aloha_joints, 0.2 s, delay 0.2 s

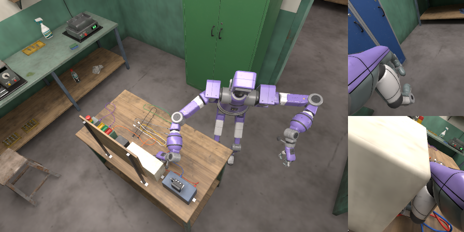R joints 89 51 -74 61 37 -100 130, 522 -536 852, 6 -20 -98, -45 -88 15, 0, tips 16 37 105, 19 56 108, 7 45 63, -10 43 56. L joints 86 97 -75 132 48 -51 82, 421 351 943, 10 -22 -97, -91 -42 0, 11, tips 17 -28 106, 18 -66 108, 7 -43 74, -10 -40 66. Torso joints 425. Base. Camera 1159 -168 2427, -56 -17 -81, -19 98 -8
[1.500, 1.698, -1.306, 2.311, 0.842, -0.891, 1.434, 0.12, 0.017, -0.028, 0.106, 0.018, -0.066, 0.108, 0.007, -0.043, 0.074, -0.010, -0.040, 0.066, 1.555, 0.886, -1.290, 1.070, 0.641, -1.740, 2.265, 0.00, 0.016, 0.037, 0.105, 0.019, 0.056, 0.108, 0.007, 0.045, 0.063, -0.010, 0.043, 0.056, 0.425, 0.000, 0.000, 0.000]

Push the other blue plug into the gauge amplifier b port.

[1.500, 1.695, -1.305, 2.309, 0.842, -0.893, 1.433, 0.12, 0.017, -0.028, 0.107, 0.018, -0.066, 0.108, 0.007, -0.044, 0.073, -0.010, -0.040, 0.066, 1.566, 0.865, -1.291, 1.028, 0.634, -1.722, 2.246, 0.00, 0.020, 0.055, 0.093, 0.023, 0.037, 0.094, 0.007, 0.045, 0.063, -0.010, 0.042, 0.057, 0.425, 0.000, 0.000, 0.000]
